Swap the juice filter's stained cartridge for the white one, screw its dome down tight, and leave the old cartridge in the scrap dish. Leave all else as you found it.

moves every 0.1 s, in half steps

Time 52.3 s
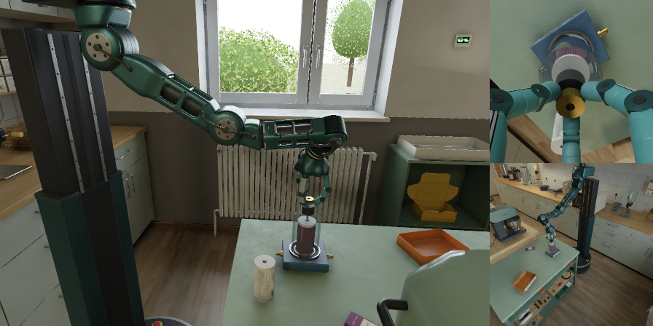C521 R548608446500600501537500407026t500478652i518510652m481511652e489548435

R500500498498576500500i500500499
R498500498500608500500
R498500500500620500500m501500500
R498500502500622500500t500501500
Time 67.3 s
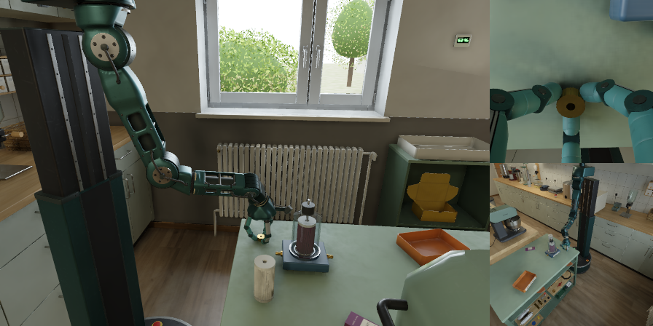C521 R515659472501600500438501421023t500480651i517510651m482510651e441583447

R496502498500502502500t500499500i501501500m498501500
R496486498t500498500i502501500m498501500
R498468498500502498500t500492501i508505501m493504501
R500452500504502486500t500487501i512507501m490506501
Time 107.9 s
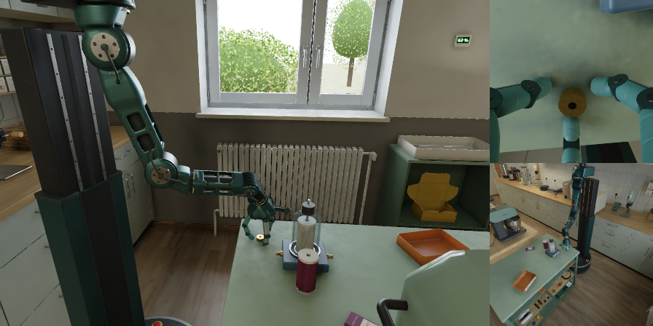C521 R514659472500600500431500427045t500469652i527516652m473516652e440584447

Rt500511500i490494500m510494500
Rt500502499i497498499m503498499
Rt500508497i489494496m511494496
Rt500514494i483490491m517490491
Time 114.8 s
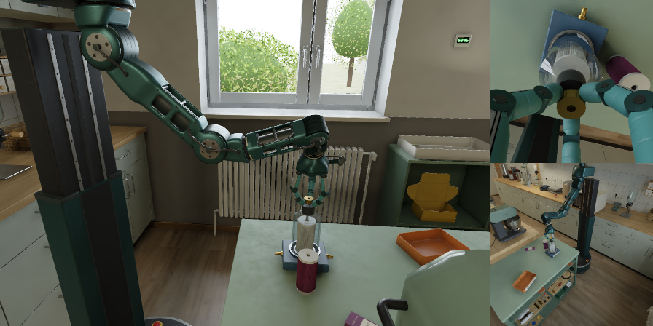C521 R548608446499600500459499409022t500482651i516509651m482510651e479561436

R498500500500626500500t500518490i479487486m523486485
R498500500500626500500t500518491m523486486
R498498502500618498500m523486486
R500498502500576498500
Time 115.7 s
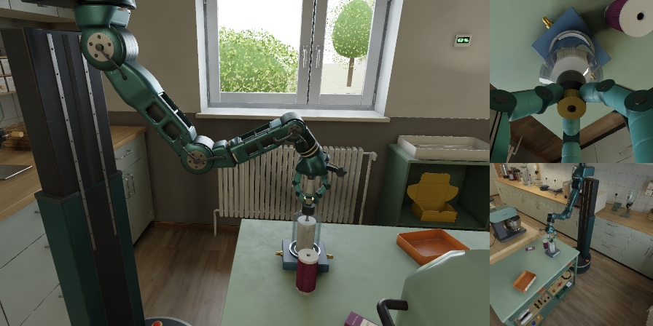C521 R548608446500600501403500476021t500482651i516509651m482510651e468570442

R500498502500498500500t500504498i494496497m506496497
R500498502500496500500t500499500i501500500m499500500
R498500502500490500500t500499500
R498500502500480500500t500499500i501501500m499501500
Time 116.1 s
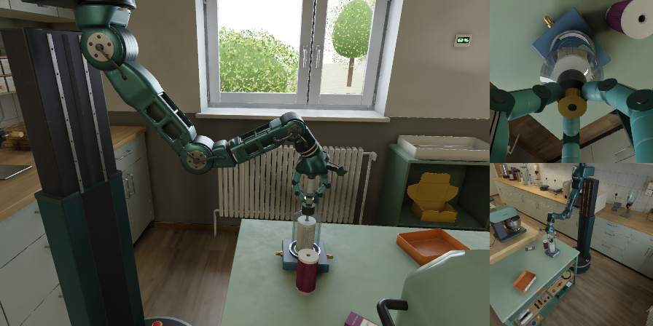C521 R548608446501600501404501471026t500480651i519511652m481511652e468570442

R498502500500444502500t500499500
R498502500500404502500i500500499
R500500498500384500500
R502500498500380500500t500500499
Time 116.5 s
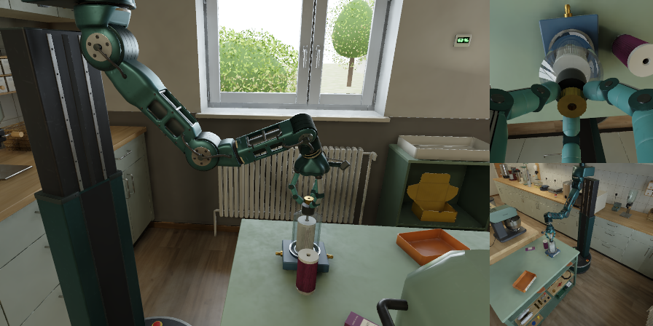C521 R548608446500600500442500418028t500479652i519511651m480511652e473567438

R502500498500380500500
R502500500502378500500
R502498500502378500500
R500498500500386500500
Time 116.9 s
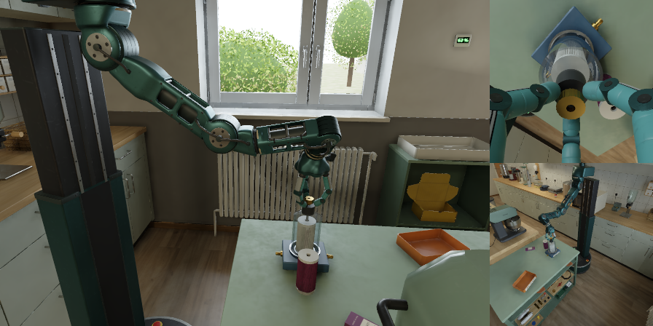C521 R548608446500600500525500403027t500478651i519511651m480511652e485553435

R498498500500428502500
R498498500500472502500t500500501
hold
hold
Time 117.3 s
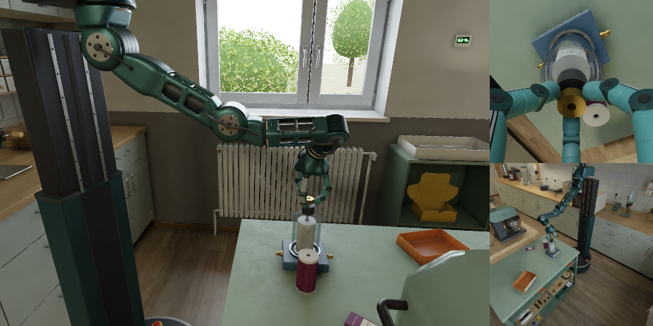C521 R548608446499600500546500411028t500478652i519511651m480511652e491546436

Rt500500501i501501502m501500501
Rt500503501i499500502m502499501
Rm503498501
Rt500501500i496498500
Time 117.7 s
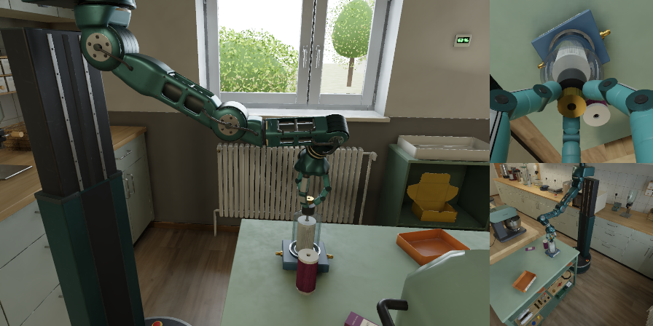C521 R548608446499600500545500411026t500480653i519511653m481511653e491545436

Rt500507497i492495496m508495496
Rt500513493i484491491m516491490
R502502500500508500500t500512494i487492492m514492492
R502500500500550500500i488493493
R502500498500596498500t500513494i486491492m516491491
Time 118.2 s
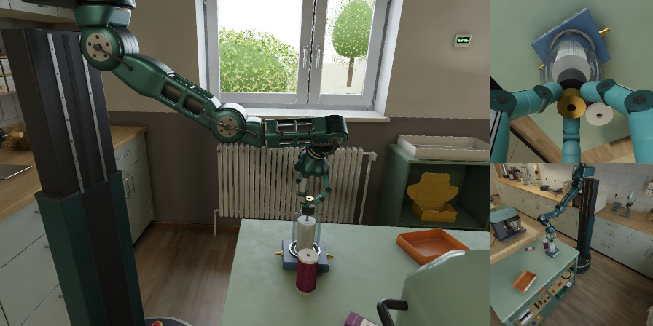C521 R548608446499600499534500406022t500481652i517510651m483510652e489548436

R500500498500622498500t500516492i483490490m519489489
R500500500500628500500t500518491i480488488m522487487
R500500500500626500500t500520490i477487486m523486485
R500498500500626498500
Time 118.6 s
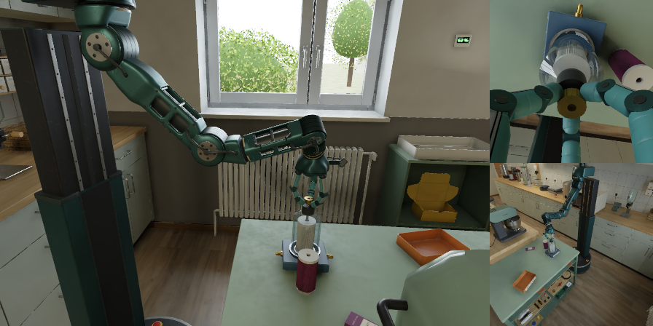C521 R548608446498600500458499409021t500481652i517510651m484509651e476564437

R500498500500626498500m523486485
R500498500500618498500
R500498500500576498500
hold
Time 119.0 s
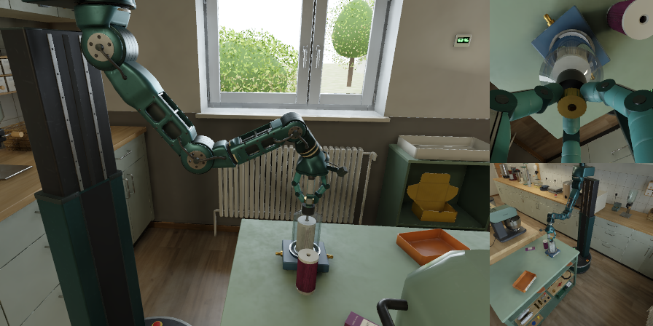C521 R548608446500600501404500474021t500482652i517510651m484509651e468570442

Rt500517491i480488488m521487487
R500498500500500500500t500513494i485491492m516490491
Rm516490491
Rm516490491
Rt500510495i488493494m512492493
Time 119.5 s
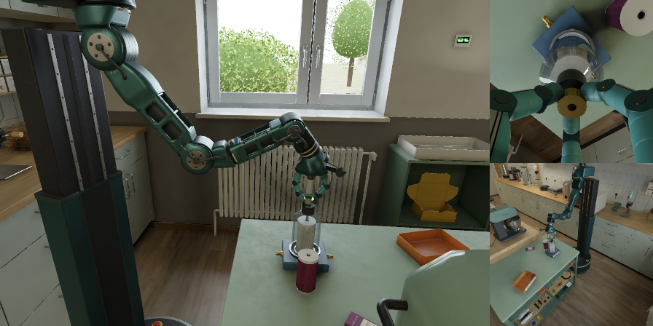C521 R548608446500600501403500476022t500481652i517510651m483510652e468571442

R500498500500498500500t500504498i496497498m504497498
R500498500500496500500t500499500i501500500m499500500
R500500500500492500500t500499500
R500500500500480500500t500498500i501501500m499501500
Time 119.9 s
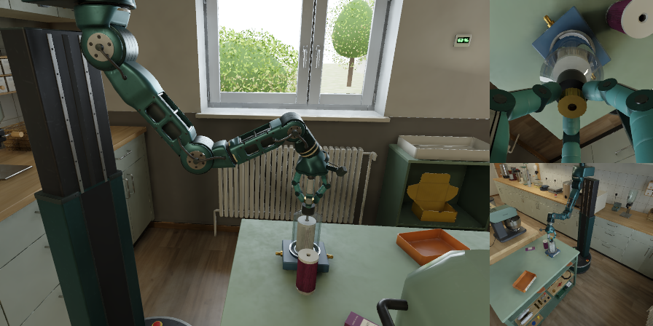C521 R548608446500600501404501472026t500480652i519511652m482511652e468570442

R498502500500444502500t500498500i502501500m499501500
R498502500500404502500t500498500m498501500
R500500498500384500500
R502500498500380500500
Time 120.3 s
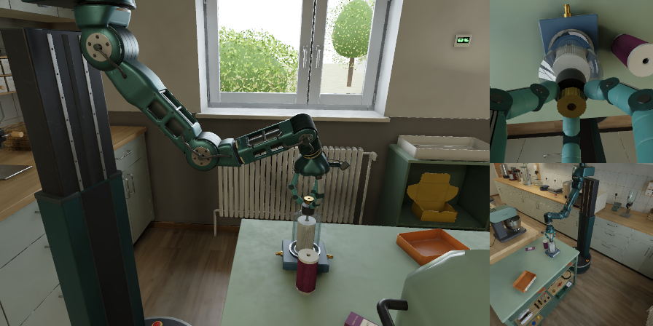C521 R548608446500600500442499418030t500477652i520512652m480512652e473567438

R502500498502378500500t500498500
R502500500502378500500i501500500m499501500
R502498500502380500500t500498500
R500498502500388500500i501501500
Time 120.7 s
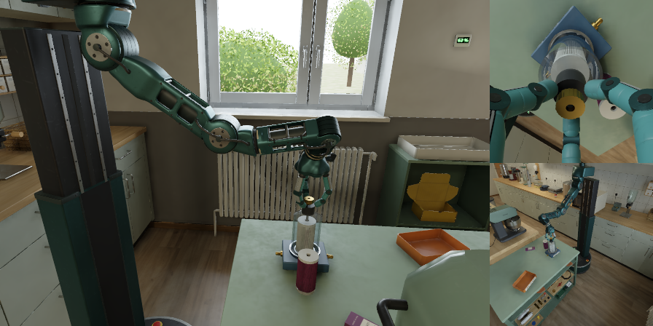C521 R548608446500600500524500403032t500475652i521512652m479512652e485553435

R500498502500426500500
R498498502500470502500
hold
hold
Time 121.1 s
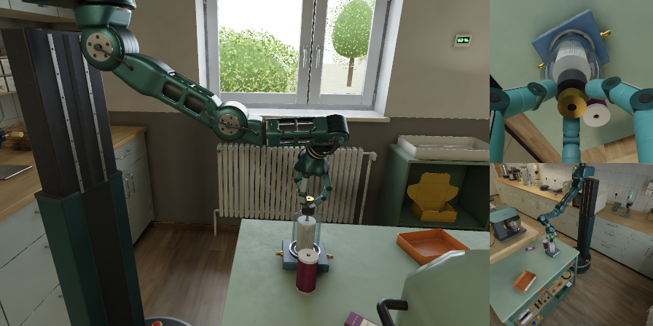C521 R548608446499600500546500411033t500475652i522512652m479512652e491545436

Rt500502500i498499500m502499500
Rt500504500i497498500m504498500
hold
Rt500504500i497498500m504498500
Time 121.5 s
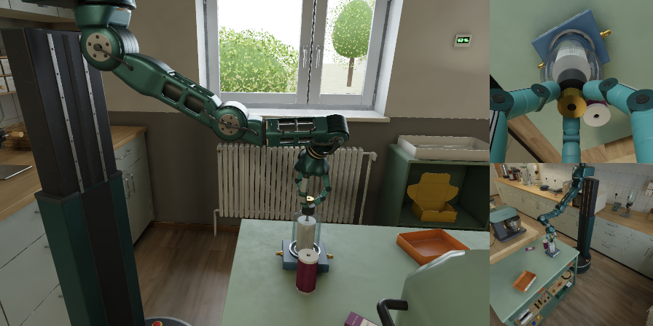C521 R548608446499600499545500411026t500479652i519511652m482511652e491545436

Rt500502499i498499499m503498499
Rt500507497i490494495m510494495
Rt500513494i483490491m517490490
Rt500513494i483490491m518490490
R500500500500508500500
R502500500500550498500
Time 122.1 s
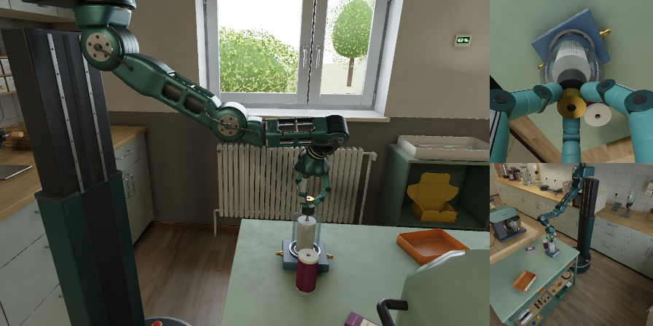C521 R548608446499600499544500410022t500481651i517510651m483510651e490546436

R502500498500596498500
R500500498500620498500t500513494i484490491m518490490
R500500500500626500500t500515493i481489489m520488488
R500500500500628500500t500517491i479488487m522487486
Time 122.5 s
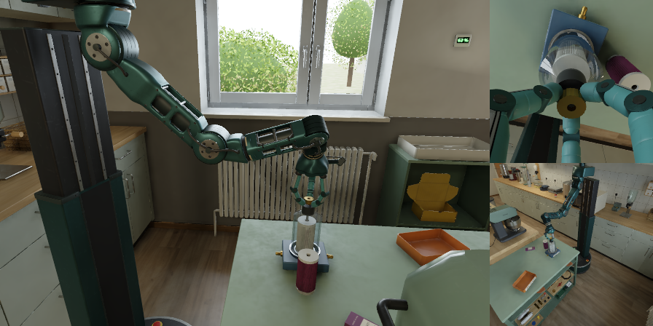C521 R548608446499600499469499405021t500481651i516510651m484510651e478561436

R500500500500626500500t500518491i477487486m524486485
R498500500500624498500
R500498500500618498500
R500498500500576498500
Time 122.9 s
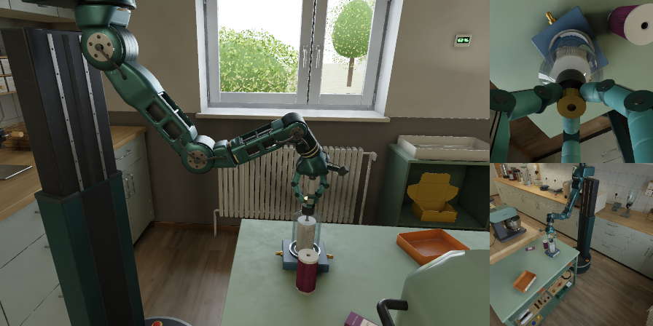C521 R548608446499600501407500463021t500481651i516509651m484509651e469570441

R500498500500530498500
hold
Rt500512494i484491491m517490490
Rm516490491
hold
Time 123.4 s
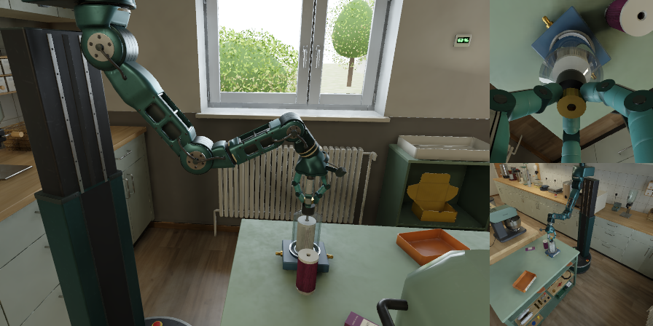C521 R548608446500600501403501476021t500481651i517510651m484510652e468571442

Rt500506497i492495496m508495496
R500498500500498502500t500501500i499500500m501500500
R500500500500494502500t500499500i501500500m499500500
R500500500500490500500t500499500i501501500m499501500
R498502500500464500500t500498499i501501499m499501499
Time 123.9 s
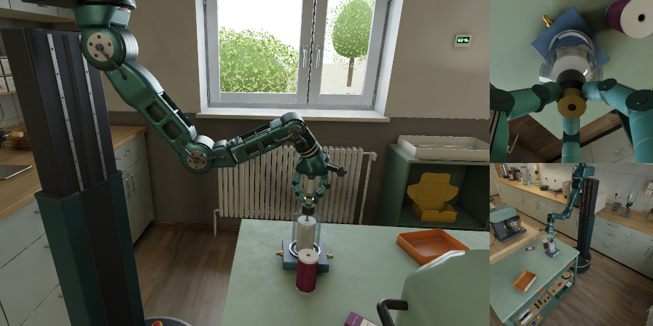C521 R548608446500600500404500473025t500480652i518511652m482511652e468570442

R498502500500422500500
R500500500500392500500t500499500
R502500500502380500500t500499500
R502500498502378500500t500500501
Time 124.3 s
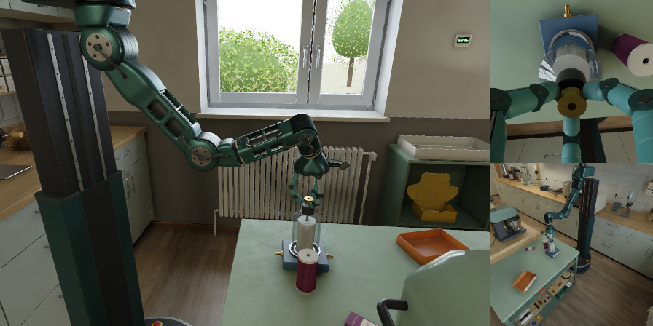C521 R548608446500600500434499425028t500478651i519511651m481511651e474565437

R502500500502378500500t500501500
R502498500500380500500t500499500i501500500m499501500
R502498500500380500500i501501501m498501501
R500498502502406500500
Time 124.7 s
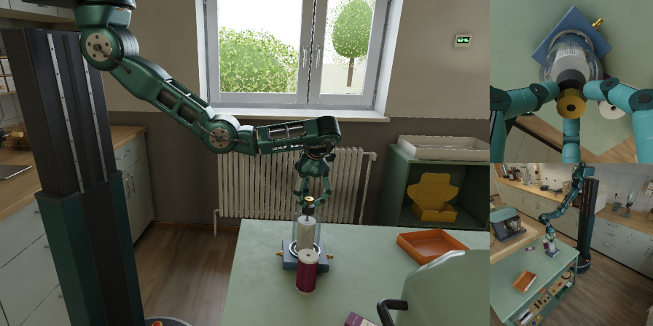C521 R548608446500600499525499403029t500477651i520511651m480512651e487551436

R498498502502450502500t500499501i501501501
Rt500499501
Ri501501500m499501500
Rt500499500
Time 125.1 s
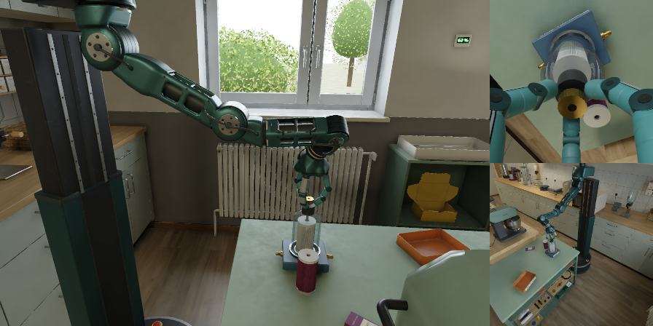C521 R548608446499600500546500411032t500476652i521512652m479512652e491545436

Rt500505500i496498500m504498500
R502500500i497498500m504498500
Ri496498500m504498500
Ri498499499m502499499
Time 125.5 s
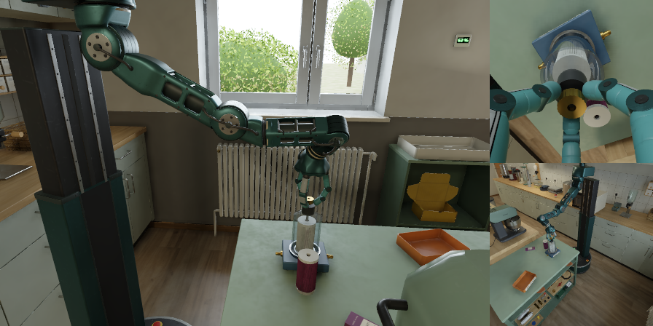C521 R548608446499600500545500411025t500479653i518511652m481511652e491545436

Rt500507496i491495495m510494495
Rt500513494i484491492m516491491
R500500500500528500500t500514493i483490491m518490490
R502500498498574498500
R500500498498610498500
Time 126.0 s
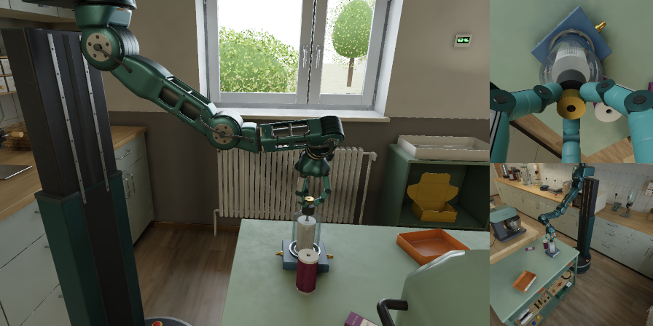C521 R548608446499600499524500403022t500481652i516509651m483510651e487551436

R498498498500624498500t500514493i484491491m518489490
R500500500502628500500t500516492i481489489m521488488
R500500500500628500500t500518491i478487487m523487486
R498498500500626500500t500519490i477487486m524486485
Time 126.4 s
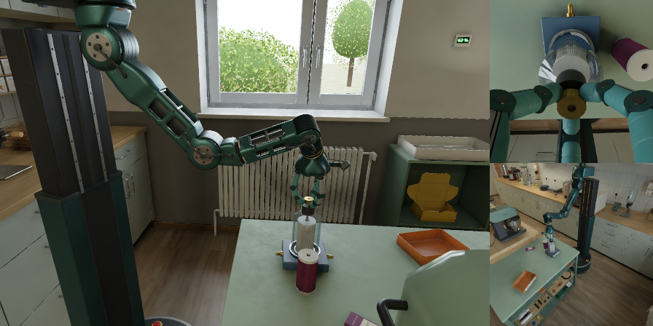C521 R548608446499600500431499428022t500481651i516509651m483510651e474565438

R498498500500626498500
R500498502500598498500
R500498502500552498500
hold
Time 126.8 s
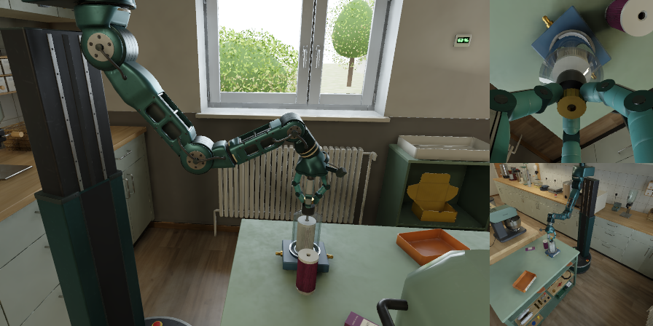C521 R548608446500600501403501476021t500481651i516510651m483510651e468571442

Rt500516492i480489488m521488487
Rt500513494i484490491m517489490
Rt500512494i485491492m516490491
Rt500510496i488493494m512492494
R500498500500498500500t500503499i496497498m504497498
R500498500500496500500t500499500i500500499m499500500
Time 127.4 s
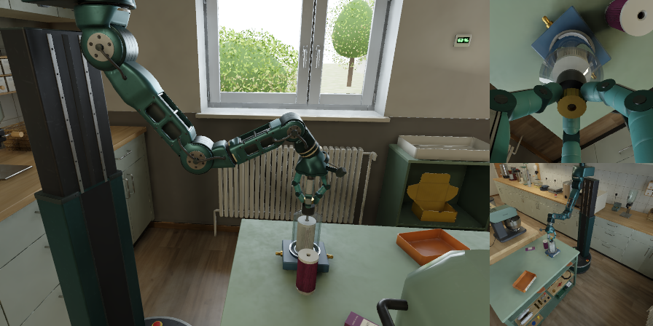C521 R548608446500600501403500476023t500481652i517510652m483510652e468570442

R500500500500490500500i501500500
R498500500500480500500t500498500i501500500m499501500
R498502500500444502500t500498500i501501500m499501500
R498502500500406502500
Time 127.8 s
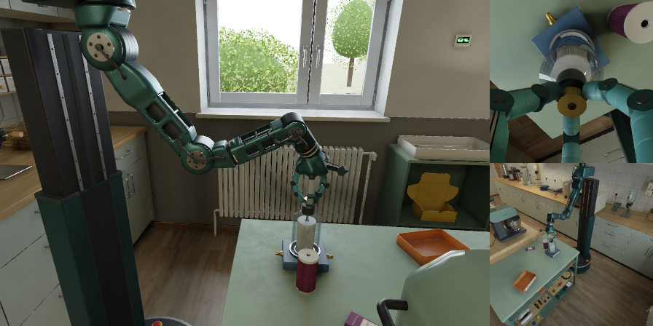C521 R548608446500600500409500458027t500478652i519511652m481511652e469570441

R500500498500384500500
R502500498500378500500
R502500498502378500500
R502500500502378500500t500499500i501500500m499501500
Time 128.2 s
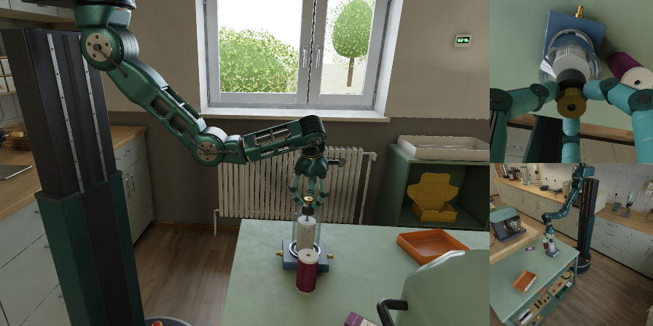C521 R548608446499600499462499408029t500478652i520511652m480511652e478561436

R502498500502380500500t500498500
R502498502500388500500
R500498502500428500500i501501500m499501500
R498498502502470502500t500499500
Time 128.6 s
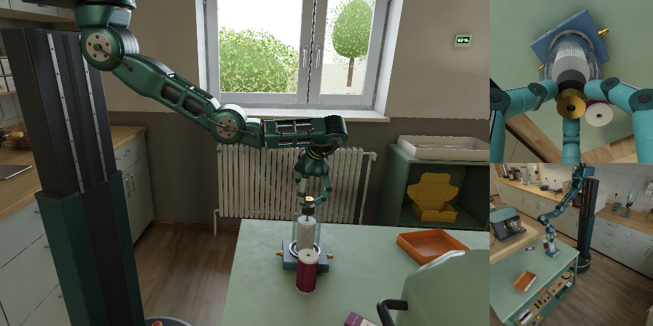C521 R548608446500600500540500409031t500476652i520512652m479512652e490546436

hold
R500498498500500500500
Ri501500500
hold
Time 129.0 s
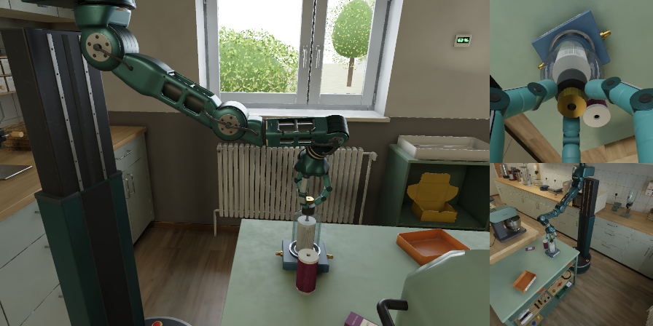C521 R548608446499600500545500411033t500475652i522513652m478512652e491545436

Rt500502500i499499500m502499500
Rt500504500i497498500m504498500
hold
Rt500504500i497498500m504498500
Ri497498500
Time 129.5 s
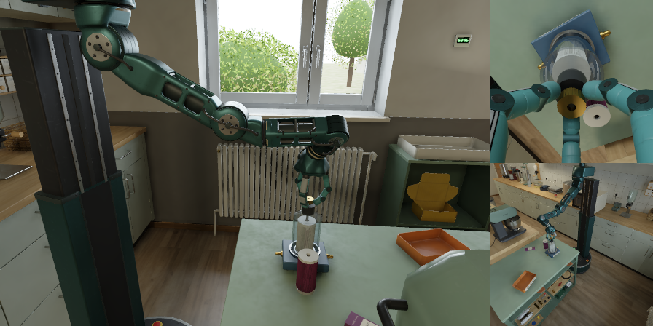C521 R548608446499600500545500411025t500479652i519511652m482510653e491545436

Rt500503499i496498499m505497498
Rt500508496i490494495m512493494
Rt500513493i483490490m518490489
R500500500500508500500t500513493i483490490m518489489
R502500500500550500500
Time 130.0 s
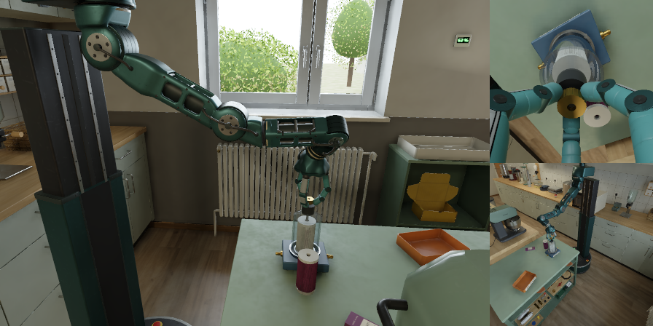C521 R548608446499600500544500410022t500481651i517510651m483510652e490546436

R502500500498596500500
R500500500500620498500t500515493i482490489m520488488
R500500500500626498500t500517492i480488488m522487486
R500500500500626498500t500518491i478487486m524486485
